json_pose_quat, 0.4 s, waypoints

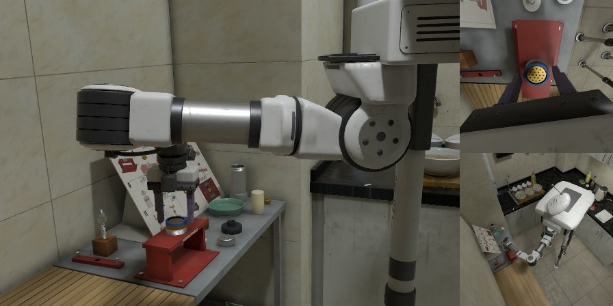R 581 -331 122, 1 -1 -100, -99 13 -1, 61. Base. Camera 408 644 501, 4 -97 -23, -100 -3 -4
{"arm": {"position": [0.581, -0.331, 0.122], "rotation": [0.000, -0.660, 0.751, -0.005], "gripper": 0.061}, "base": [0.000, 0.000, 0.000]}

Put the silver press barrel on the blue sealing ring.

{"arm": {"position": [0.590, -0.317, 0.158]}}
